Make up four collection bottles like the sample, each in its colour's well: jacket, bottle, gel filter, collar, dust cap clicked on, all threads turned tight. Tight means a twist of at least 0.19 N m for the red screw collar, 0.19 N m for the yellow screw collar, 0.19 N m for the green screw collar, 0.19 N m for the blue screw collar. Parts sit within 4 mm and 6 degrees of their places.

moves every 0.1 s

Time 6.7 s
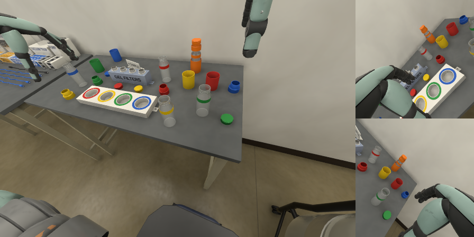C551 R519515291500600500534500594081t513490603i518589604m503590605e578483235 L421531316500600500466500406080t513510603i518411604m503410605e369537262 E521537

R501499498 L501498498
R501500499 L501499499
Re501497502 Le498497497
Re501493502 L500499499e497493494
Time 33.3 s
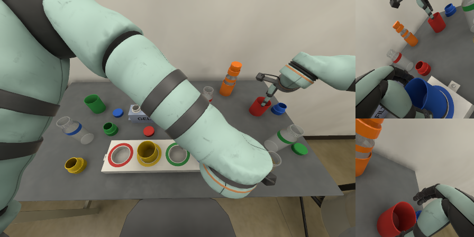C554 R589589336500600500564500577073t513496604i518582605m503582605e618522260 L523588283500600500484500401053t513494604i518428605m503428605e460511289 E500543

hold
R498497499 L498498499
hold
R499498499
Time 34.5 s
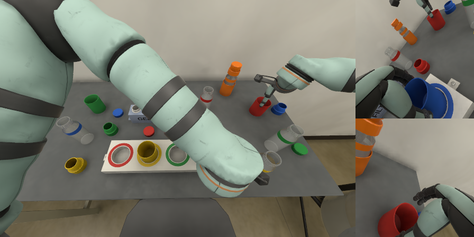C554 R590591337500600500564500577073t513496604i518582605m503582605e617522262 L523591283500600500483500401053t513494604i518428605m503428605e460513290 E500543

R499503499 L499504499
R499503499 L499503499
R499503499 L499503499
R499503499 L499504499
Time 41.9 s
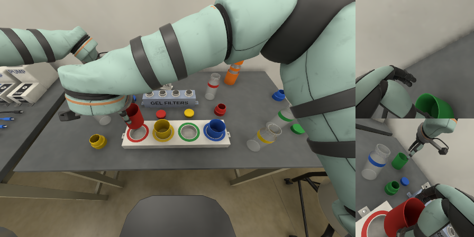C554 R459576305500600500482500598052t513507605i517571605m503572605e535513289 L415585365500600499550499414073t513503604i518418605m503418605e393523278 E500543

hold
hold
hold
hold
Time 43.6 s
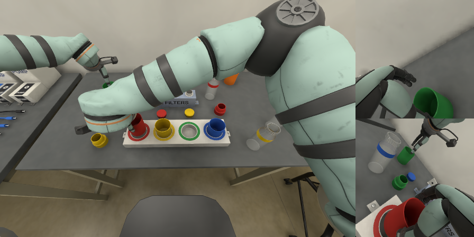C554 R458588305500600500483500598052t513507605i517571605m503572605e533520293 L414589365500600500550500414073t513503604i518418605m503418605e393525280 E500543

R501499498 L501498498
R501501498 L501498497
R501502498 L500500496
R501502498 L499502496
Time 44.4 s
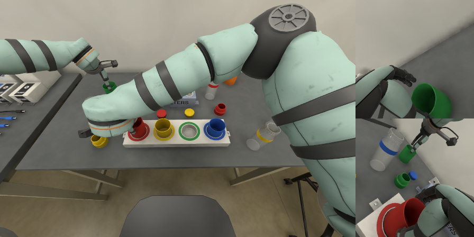C554 R458591305500600500483500599052t513507605i517571605m503572605e532521293 L414591363500600500550500414073t513503604i518418605m503418605e392526279 E500543

R501503499 L501503499
R501503499 L501503499
R501503499 L501503498
R501503499 L501503498
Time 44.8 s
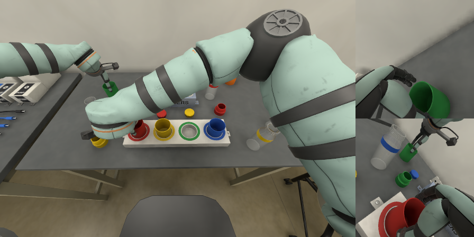C554 R458593305500600500483500599052t513507605i517571605m503572605e532523293 L414594363500600500550500414073t513503604i518418605m503418605e391527280 E500543

R501503499 L501503499
R501503499 L501503499
R501503499 L501502499
R501504499 L501502499
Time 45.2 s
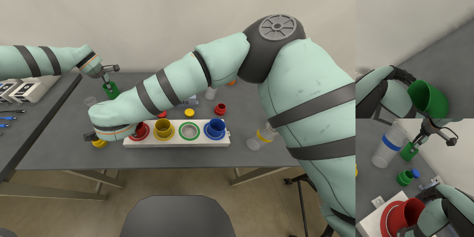C554 R458595305500600500483500598052t513507605i517571605m503572605e532524293 L414596364500600500550500414073t513503604i518418605m503418605e392528280 E500543

R501504499 L501503499t500496500i500504500m500504500
R501502499 L501503498t500495500i500505500m500505500
R501501499t500514499i499491500m501495500 L501502498t500495500i500505500m500505500
Rt500503500i500498500m500499500 Lt500495500i500505500m500505500
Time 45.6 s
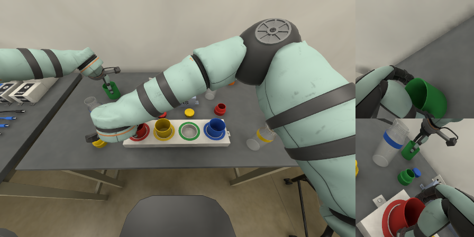C554 R458597305500600500483500598053t513506605i517571605m503572605e531525294 L414598363500600500550500414062t513498605i518423605m503423605e392528280 E500543

R501498498t500499500i500501500m500501500 Lt500495500i500505500m500505500
Rt500499500i500501500m500501500 Lt500495500i500505500m500505500
Rt500498500i500502500m500502500 Lt500495500i500505500m500505500
Rt500498500i500502500m500503500 Lt500501500i499500500m500505500
Rt500494500i500506500m500506500 Lt500496500i500503500m500501500
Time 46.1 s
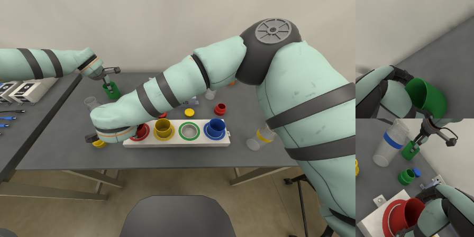C554 R458597305500600500483500598058t513504605i517574605m503575606e531525294 L414598363500600500550500414055t513496604i518427605m503429605e392529280 E500543

Rt500495500 Lt500487500i500508500m500502500
Ri500504500 Lt501479498i500512499m500504499
Lt501479498i500513499m500506499
Lt501479498i499514499m500507499
hold
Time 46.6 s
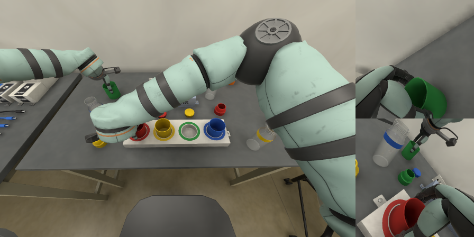C554 R458597305500600500483500598069t513499604i518579606m503580606e531525294 L414598363500600500550500414052t513494605i518428605m503428605e392528280 E500543

hold
hold
hold
R501494499 L501494499
R502487499t500503500i500498500m500498500 L502490498
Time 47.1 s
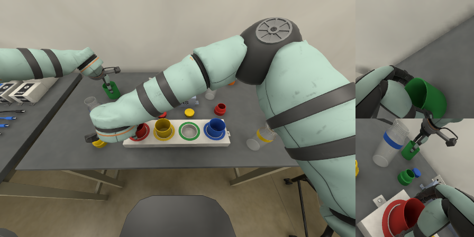C554 R458596305500600500483500598069t513498604i518579606m503580606e531524293 L414597363500600500550500414052t513494605i517428605m503429605e392528280 E500543

R506475499500501500500t500505500i500496500m500495500e508488499 L508480494500502500500
R512464500500503500500t500505500i500496500e514482498 L515471489500503500500e499495498
R524459501500507500500t500505500i500496500m500495500e522476497 L523466485500505500500e501483494
R536461501500511500500t500505500i500496500m500495500e529474496 L528465483500506500500
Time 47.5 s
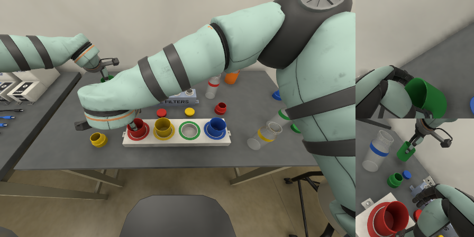C554 R464582305500600500488500599059t513504605i517575606m503575606e538515292 L420586359500600500546500411052t513494605i517428605m503429605e391522277 E500543

R544466501500513500500t500501500i500501500m501500500e533475495 L531465481500506500500
R548476502500514499500t500505500i500497500m500498500e536482496 L532470480500506500500
R551485504500515499500t500501500i500498500 L533470480500507500500
R553494504500515499500t500504500 L534474479499507500500
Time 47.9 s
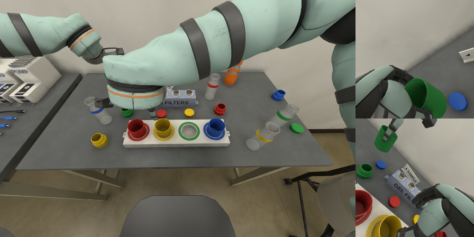C554 R484572307500600500509500600052t513508605i517572606m503572606e554507291 L433573352500600501537501407052t513494605i517428605m503429605e392515275 E500543

R554498503500515499500t500511499i500494500m500495499 L536481478499507500500
R555499503500515499500t500499500i500499500m500499500 L539489476500508500500
R555499503500514500500m500501500 L540494475500509500500
R555499502499513500500t500494500 L540497475499508500500
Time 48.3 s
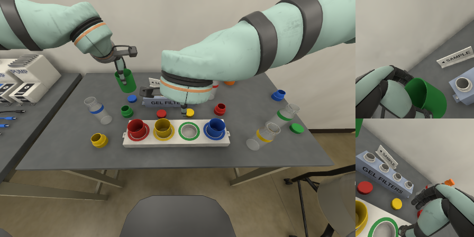C554 R505571309499600501528500596045t513512604i517569606m503569605e572504287 L448568343500600501527501404052t513494605i517428605m503429605e396510275 E500543

R554500502499513499500 L540498476499508500500
R554500503500513499500e541505485 L540498476500508500500
R554499503500512499500e542506481 L539499475500508499500
R554499503500511499500e540506477 L539499475500509499500
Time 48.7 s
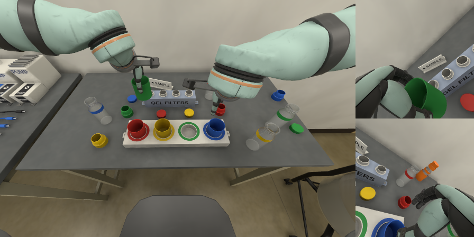C554 R531571310499600500548501588051t513507604i517571606m503571605e591506279 L467568331500600500513500401052t513494605i517428605m503429605e403507279 E500543

R554499503500511499500 L539498476500509500500
R554499503500510499500 L539498476499508500500
R553499503500510499500 L539499475499508500500
R553499503500510499500 L538500475500508499500
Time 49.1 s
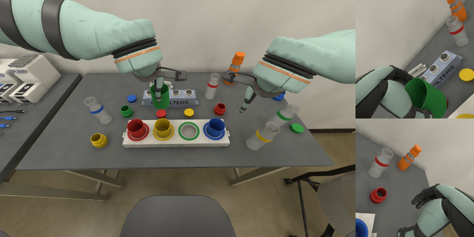C554 R555571312499600500561501579051t513507604i517571606m503571605e608509266 L485568320499600500500500400052t513494605i517428605m503429605e414505283 E500543

R553499503500509499500 L537507477500508499500
R553499503500508499500 L536514478500508500500
R553499503500508499500 L532522479500507500500
R552499503500508499500 L529528481500506499500
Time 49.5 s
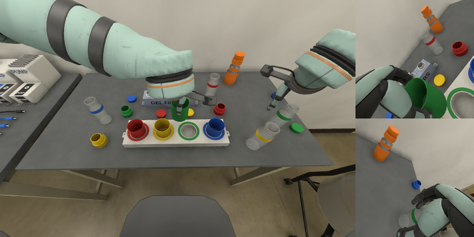C554 R578571314499600500570501571051t513507604i517571606m503571605e620516251 L501575311499600500489500401052t513494605i517428605m503429605e428506289 E500543

R550500503500507499500 L523530485500505499500
R545501502500505499500 L515527489500504499500
R531503501501504499500 L507518493
R516506500 L501509497
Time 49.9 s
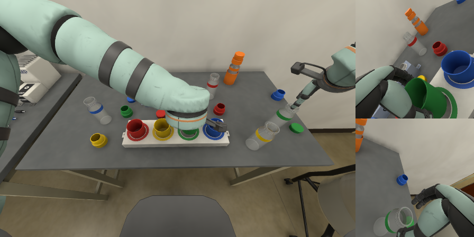C554 R596572315499600499576501565051t513507604i517571606m503571605e625521240 L509586306500600500483500401052t513494605i517428605m503429605e437512293 E500543

R505504499 L498503499
R500500499 L498500499
hold
hold
hold
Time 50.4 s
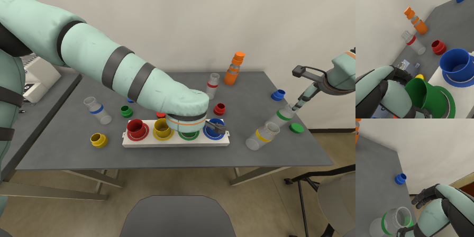C554 R599574315500600500576500565051t513507604i517571606m503571605e626522240 L509588306500600500483500401052t513494605i517428605m503429605e437513293 E500543

hold
R498498499
R497498499 L497499499
R497498499
hold
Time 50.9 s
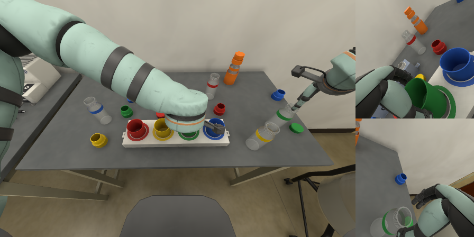C554 R599574315500600500576500564051t513507604i517571606m503571605e625522240 L508588306500600500483500401052t513494605i517428605m503429605e437513293 E500543

L499498499
hold
R499499499 L499499499
R499500500 L499501499
R500501501 L499502499t500480498i500514499m501507499
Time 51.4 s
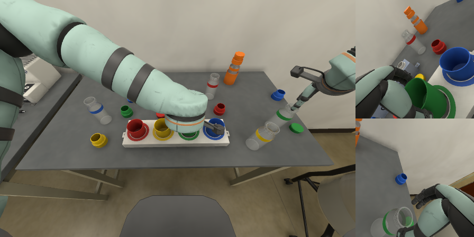C554 R599575316500600500576500565051t513507604i517571606m503571605e625522240 L508588306500600500483500401052t513494605i517428605m503429605e437513293 E500543

R500502502 L499503499
R500503502 L499504498
R499503500 L499504498
R499502499 L499503499
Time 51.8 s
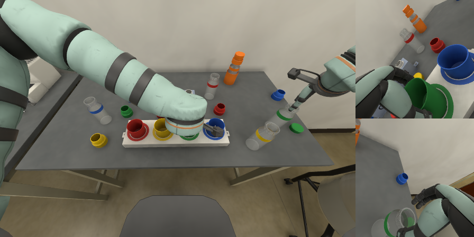C554 R599577317500600500576500565051t513507604i517571606m503571605e625522241 L508591306500600500483500401052t512494605i518428605m504429605e438514294 E500543

R499502499 L498503499
R499503499 L498504499
R499503499 L499504499
R499503499 L500503499
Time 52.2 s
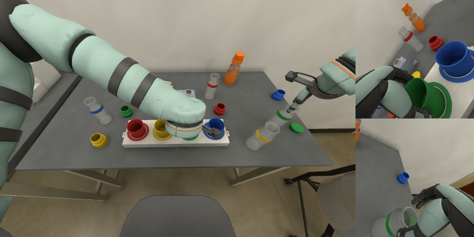C554 R599579317500600500576500564051t513507604i517571606m503571605e625522242 L508593306500600500483500401052t512494605i518428605m504429605e438515295 E500543

R499503498 L499503499
R499503498t500506500i500496500m500495500 L499504499
R499502499 L499504499t502479498
R499501499t500506500i500496500m500495500 L499504499
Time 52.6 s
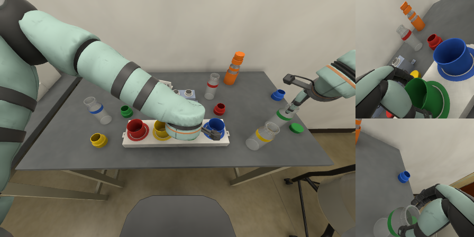C554 R599581317500600500576500564043t513512604i517567606m503567605e625522242 L508596306500600500483500401052t512494605i518428605m504429605e439517295 E500543

Rt500505500i500495500m500495500 L499503499
Rt500504500i500495500m500495500 L499501499t501488499i499508499m500504499
Rt500504500i500494500m500495500 Lt500498500i500501500m500501500
Rt500499500i500494500m500495500 Lt500501500i500499500m500499500
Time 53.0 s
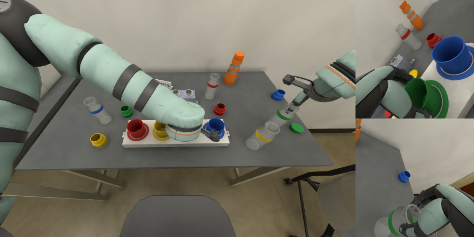C554 R599581317500600500576500565035t513515605i517562606m503562606e625522242 L508597306500600500483500401054t512495604i518428605m504428605e439518296 E500543

Rt500502500i500498500m500499500 Lt500501500i500499500m500498500
Rt500510499i500495499m500498499 L499498499t500501500i500498500m500498500
Rt501519496i500492497m500497498 Lt500502500i500497500m500497500
Rt502520495i500489497m500495498 Lt500506500i500494500m500494500
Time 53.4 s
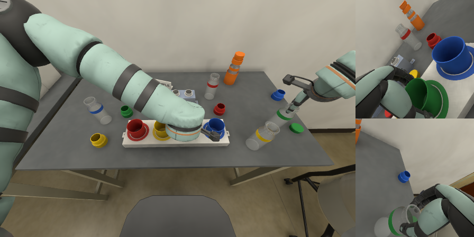C554 R599581317500600500576500565032t513517604i518561605m503562605e625522242 L508596306500600500483500401060t512497605i518424605m503425605e439518296 E500543

Rt502520495i500487497m500492498 Lt500505500
hold
R499497499t501514497i499489498m501494499 L499498499
R498494499500501500500t501513497i499491498 L499495499t501500500
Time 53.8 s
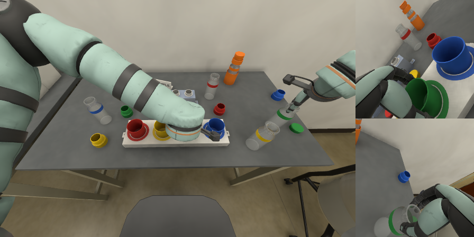C554 R599581317500600500577500564031t513517604i518561605m503561605e625522242 L508596306500600500483500401068t512502604i518420605m503421605e439518295 E500543

R493487500500503500500 L499490499
R483477504500507500500 L498483499
R472470508500510500500e483481530 L496478502t500496500i500505500m500504500
R463468509500512499500e476475536 L491478508500499500500t500490500i500511500m500510500
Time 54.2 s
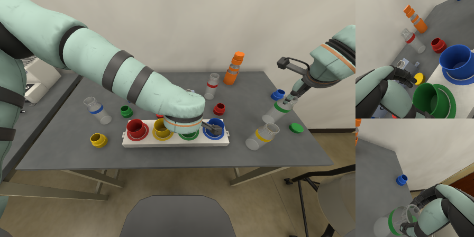C554 R590571320500600500584500555032t513517604i518561605m504561605e621518249 L507589307500600500483500401063t513499605i518423605m503423605e436514294 E500543

R457468509500513499500t502516497i500490498 L484482514500497500500i500506500m500508500
R455468508500511500500t502518496i500489497m500493498 L478489520500495500500t500495500i500503500m500501500
R455469506500508500500t502520495i499487497 L475495525500494500500t499500500i500501500m500501500
R455471503500506500500t502519495 L473498527500493500500t500496500i500504500m500504500
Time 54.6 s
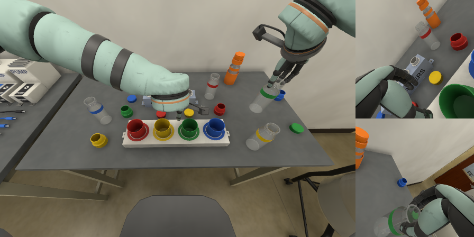C554 R571558323500600500591500541031t513517604i518560605m503561605e608507264 L498585317500600500491500400051t512493605i518429605m503428605e428512292 E500543

R454475501 L472499527500493500500t500493500i499505500m500503500
R451483498500499500500 L472498527500494500500t501500500i500501500m500501500
R448490495500495500500 L472498527500494500500t500499500i500502500m500501500
R448497493500490501500 L472499527501493501500i500501500
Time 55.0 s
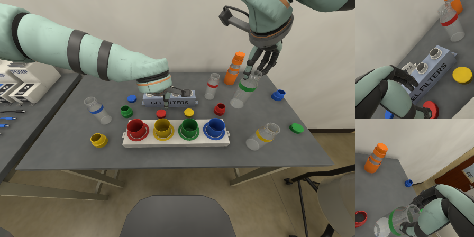C554 R549552322501600500590499544031t513517604i517560605m503561605e593499273 L486585330500600499501499400045t513490605i518432605m504431605e418514290 E500543

R449502490500486501500 L473499528501493501500
R451505486500482500500 L473498528501494500500m500501500
R451508483500478501500 L473498527501494500500
R452509481500475501500 L473498526500494500500i500499500
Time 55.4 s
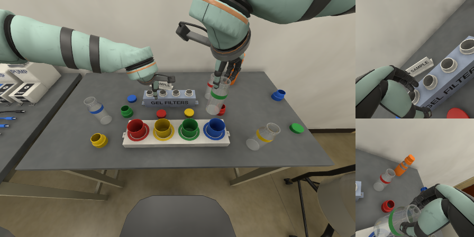C554 R526555316501600500573499569031t513517604i517560605m503561605e581498279 L473585343500600500511500401044t513489605i518433605m504432605e412516289 E500543

R454509479500472501500e482508514 L476500524500494500500
R457509478500470501500e485511514 L481505519501495500500
R465508480500473501500 L488507513501497500500
R478505486499481501500 L495504506
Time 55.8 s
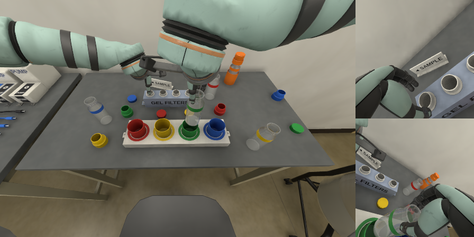C554 R510559308501600500543499590031t513517604i517560605m503561605e573501284 L466587350500600500517499401044t513489605i518432605m504432605e410519289 E500543

R490502492499489501500 L499501501
Rt501517496i500489497
Rt500513497i500491498m500495498
R501498499
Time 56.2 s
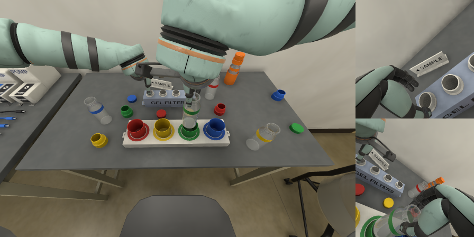C554 R507560306500600500534500594031t513517604i518560605m503561605e573502285 L466588351500600500517500401044t513489605i518432605m504432605e409519289 E500543

R500498499
hold
hold
R501499499 L501499498
R502499499
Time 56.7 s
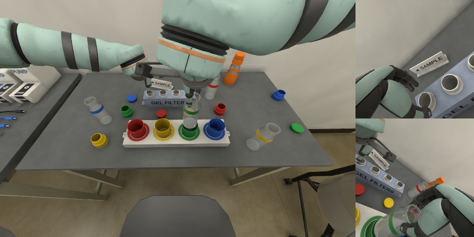C554 R508560306500600500534501594032t513517604i518560605m503561605e573502285 L466588351500600500517500401044t513489605i518432605m504432605e409519289 E500543

L501498499
hold
hold
R501502499 L500501498
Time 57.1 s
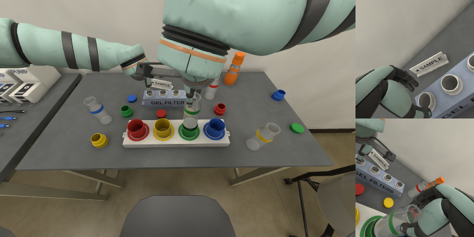C554 R508560306500600500534501594032t513517604i518560605m503561605e573502285 L466588351500600500517500401044t513489605i518432605m504432605e410519289 E500543

R501506499 L499503498
R501513499 L498507499
R501520499 L498511499t500497500i500503500m500503500
R501523499 L500509499t500495500i500505500m500505500
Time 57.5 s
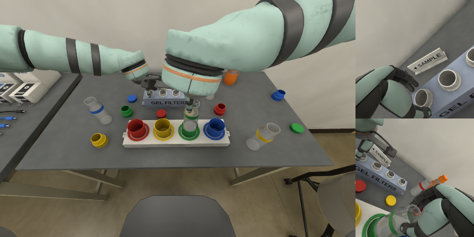C554 R508567306500600499534501594032t513517604i518560605m503561605e573505287 L465592351500600500517500401041t513488605i518434605m504434605e409521290 E500543

R500523499t502514497 L500505499i500505500m500505500
R500523499 Lt500496500i500505500m500505500
R500521498 Lt500496500i500505500m500505500
R501515498 Lt500496500i500505500m500505500
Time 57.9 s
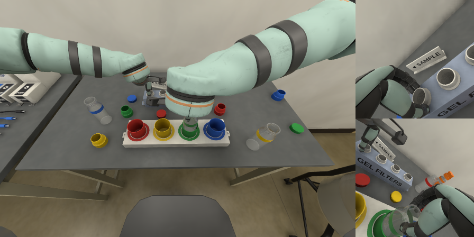C554 R508578306500600500534500594032t513517604i518560605m503561605e571510291 L465593350500600500517500401030t513483605i518440605m504440605e409522290 E500543

R501508499t501510499i499494499m500496500 Lt500496500i500505500m500505500
Rt500504500i500498500m500499500 L501499499t500498500i500503500m500505500
Rt500499500i500501500m500501500 Lt500497499m500501499
Ri500501500m500502500 Lt501489497i500506498m500503498
